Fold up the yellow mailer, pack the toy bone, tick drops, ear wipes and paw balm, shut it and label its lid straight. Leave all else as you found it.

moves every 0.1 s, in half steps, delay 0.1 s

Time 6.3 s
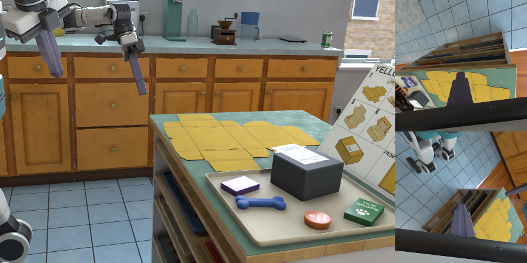C518 R425552488507586550551454573000e369526411 L463582577534588466486541590000e387534652

R497520551514496512500e556558512
R496516557510494511500e565550519 Le500500498
R495514563506492511500e570538526 Le500500498
R491510566499488510500e573522532 Le500500498
R487508564495486507500e576512538
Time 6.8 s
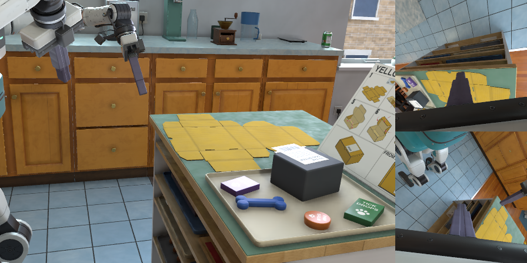C518 R424556503494582558553454571000e385541415 L463582577534588466486541590000e387534652

R487506563492488503500e570500540 Le496494503
R484506561490488501500e565486541
R482506555486488500500e561474544
R483508549484488498500e555468547 Le500500500
R484508543481490495500e549462547
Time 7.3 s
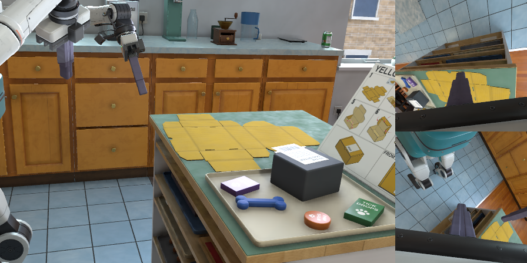C518 R420558519485587547545464582000e404539427 L463582577534588466486541590000e387532653

R485508535479492493500e543458546
R488508528478494491500e535452546
R491508522478496491500e526448543
R494508515478498489500e520448540
R495506511480498489500e515452536
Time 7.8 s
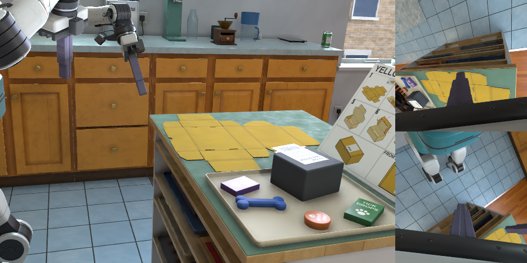C518 R417561528490596527538479590000e415527440 L463582577534588466486541590000e387533652

R497506507482500488500e511458533
R501506504482500488500e508462529
R502506502484500488500e504462528
R504502499486502490500
R504502497489502492500e498472516
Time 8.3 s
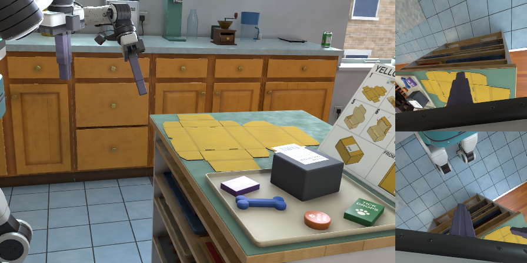C518 R417562529500600510536491593000e418515449 L463582577534588466486541590000e387533652

R504502499493502495500
R502500500495502497500
hold
hold
R500502502500502500500
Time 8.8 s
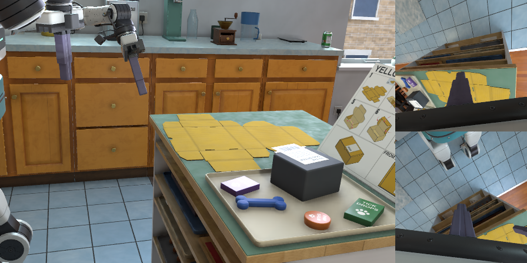C518 R417563529504600504537494593000e418511452 L463582577534588466486541590000e387533653

R500514516500516498500e504492512
R500528530502532498500e507488523
R501532536504538497500
R501532536504540497500
R501532536504540497500
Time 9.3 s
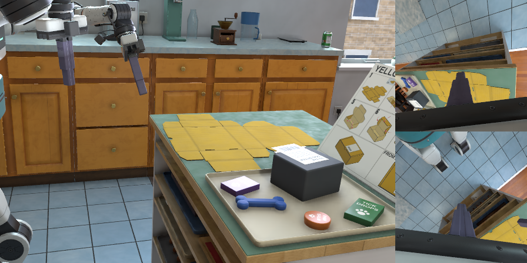C518 R417568535507600504557492582000e420509457 L463582577534588466486541590000e387533653

R501532538506540497500
R501532538506540497500
R501532536504540497500
R501532536504540497500
R501532536506540497500e506494540
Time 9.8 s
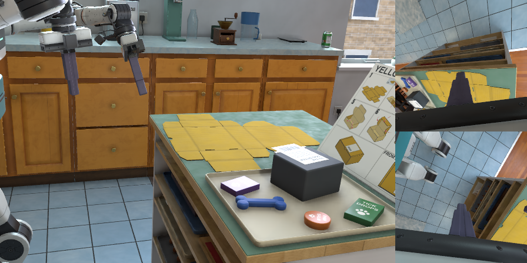C518 R418577545511599504583489554000e423508467 L463582577534588466486541590000e387533653

R501532536506540497500e506494542
R501530534504536497500e506496542
R501518520502522500500
R501506506
R500500500
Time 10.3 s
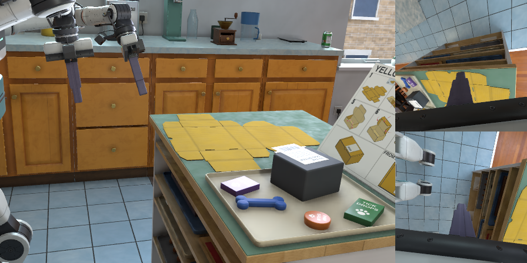C518 R418584553513599503595486527000e425507478 L463582577534588466486541590000e387533653

hold
hold
B504500494
B511500482
B520499469
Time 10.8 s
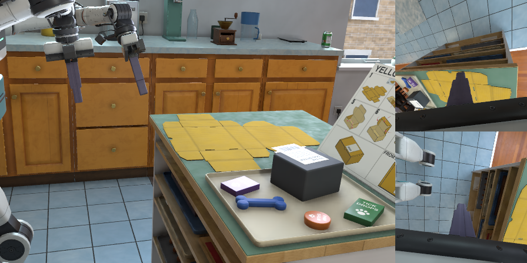C518 R419584552514599503595486526000e425507477 L464581575534587465487541590000e388533652

L504504497 B528499458
B534499448
R502500498500502500500 L502500498 B539498439
B544497432
L501500496500502500500 B547497427
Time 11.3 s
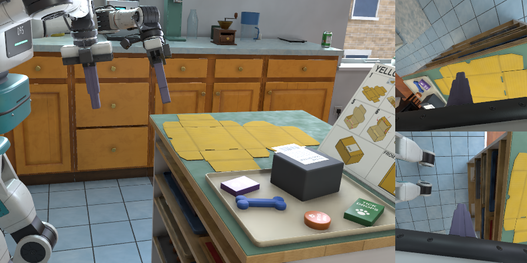C518 R437584537514599500599486507000e428507464 L485582552527587460504541591000e421533643

B549497424
B549496424
B547496426
B544497430
R498500500 B541498436
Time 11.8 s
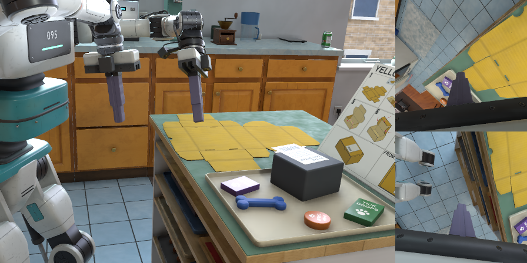C518 R457584509513599497597486479000e428507441 L508582509514588454530541586000e472533615

B536498444
L500500502 B529498454
B522499465
B515500477
L501498504 B507500490
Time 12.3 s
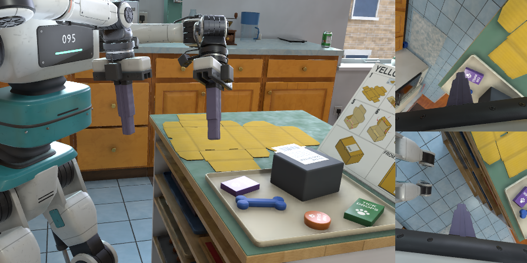C518 R465584489513599494592486462000e424507426 L515582480505588452545541579000e501533588

R501500504500498500500 L501498504500498500500 B501500503
B499500516
B500500529
L502502502 B500500541
R502500500 B500500551
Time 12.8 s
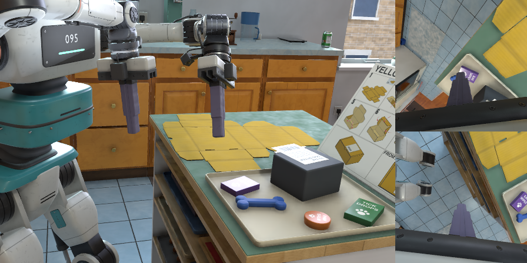C518 R468584493513599495594486468000e429508427 L519582487508588453540541582000e501533590

L501500504 B500500560
B501500567
R500500502 B501500573
B500500576
B500500576
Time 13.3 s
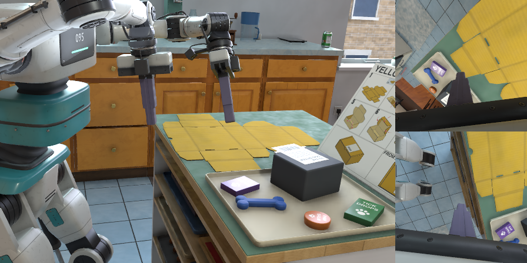C518 R477584514514599498599486492000e454508439 L527582520519588456519541589000e486533615

B500500573
B500500569
B500500563
B500500555
B500500545
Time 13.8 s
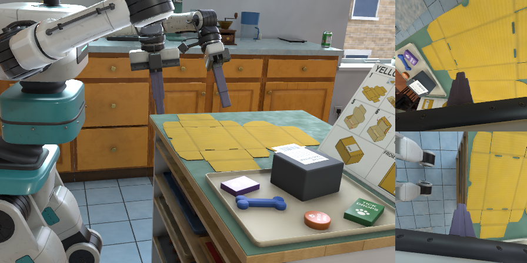C518 R479584537514599502597486518000e477507460 L526582557530588462495541591000e461533638

L500500498 B500500534
B500500521
R502500498 B500500509
L501500496
R500500498
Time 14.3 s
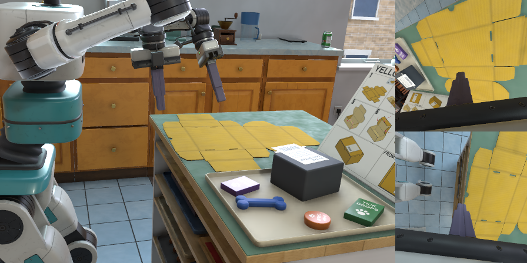C518 R479584545513599503595486526000e485508470 L524582569534588465487541590000e449533646

hold
hold
R500500500
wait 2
R503532495499500506500 L501538492
R508564489497502510500 L500574486500502500500
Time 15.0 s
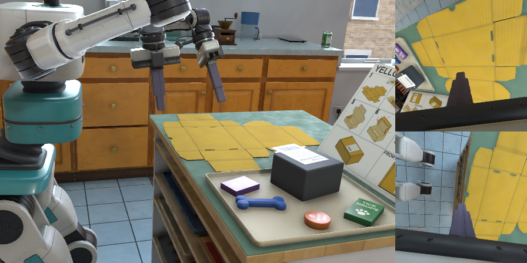C518 R479585545513599503596487526000e485508470 L524582568534588465487541590000e450533645

R512578486496502513500 L501590482
R510572488498502512500 L502582484
R507556491497502510500 L497568490
R505538495499502506500 L495552495
R504524499 L496538499
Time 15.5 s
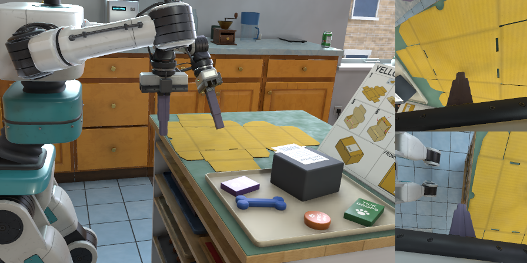C518 R482603542502600500597498525000e489519469 L524604564533588465488541591000e451543643

R502514498500500502500 L496528503
R502510500 L495524505500502500500
R502510500 L493532505
R502508502
L493530505
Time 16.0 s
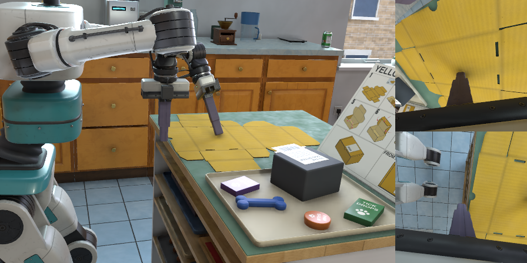C518 R482606542501600500597499525000e490522469 L524607564535586464489542590000e450546644

hold
hold
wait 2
R504500501498500502500
hold
hold
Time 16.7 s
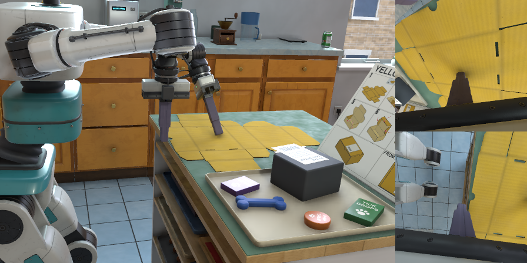C518 R482606542500600500597500524000e490522469 L524607564535586463489542590000e450546645

hold
R508510501
R514518502
R519516503
R521508505
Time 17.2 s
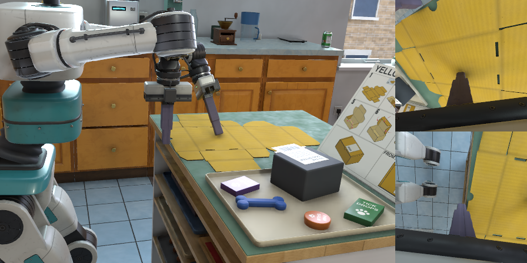C518 R484609542500600500597500525000e490523470 L524607564535586463489542590000e450546645

R517504506
R515504504
R515502504502500498500
R515498504
R515492504503500493500
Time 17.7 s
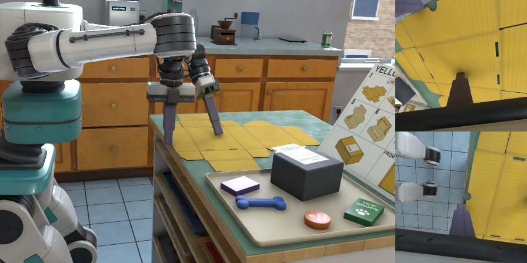C518 R485609542498600499597502525000e490524470 L524607564535586464490542590000e450546645

R515488506503500490500e496478499
R515484506504500487500
R515482506506500485500
R517482506508502483500
R519482507507502481500
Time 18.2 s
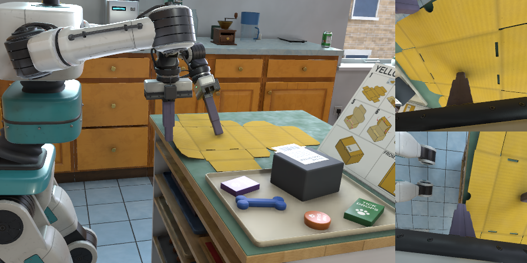C518 R486606542506600501597493525000e490521469 L524607564535586464489542590000e450546645

R521480507507500479500
R523480509509500478500
R528480510513498478500
R532480510517498479500
R538480511518498481500
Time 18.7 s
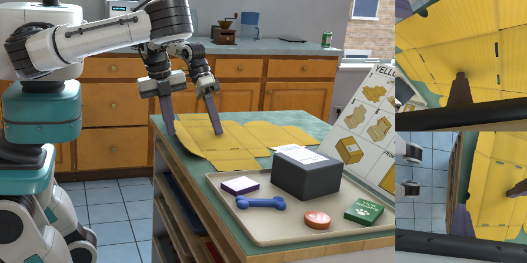C518 R488601543522597509594476525000e488517467 L524607565535586464489542590000e450546645

R540482512516498486500
R532490512511498490500
R523500509
hold
hold
R538500509508496497500
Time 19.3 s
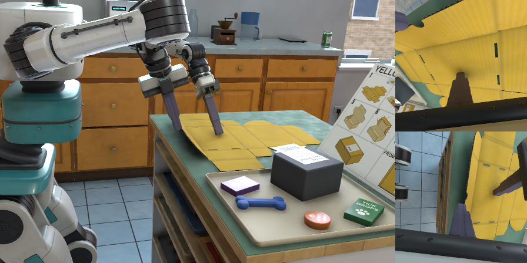C518 R492597544530594517591467524000e487516461 L524607565536586464489542590000e450546645

R561496514513492494500
R577500517517490492500
R575512517517492493500
R565528515514494498500e500526484
R554526512510496501500e501518492
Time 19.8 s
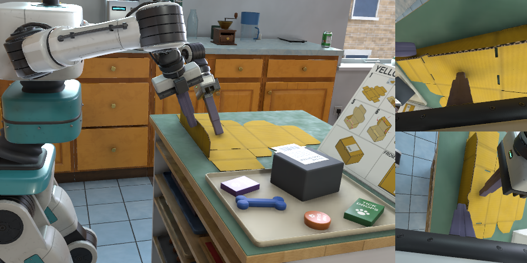C518 R504596547532590530588460525000e486520454 L524607565536586464489542590000e450546645

R542530510507498503500e504522499
R531534508503500504500e507522505
R523536505501500504500
R519542503499500506500
R519552503497500507500
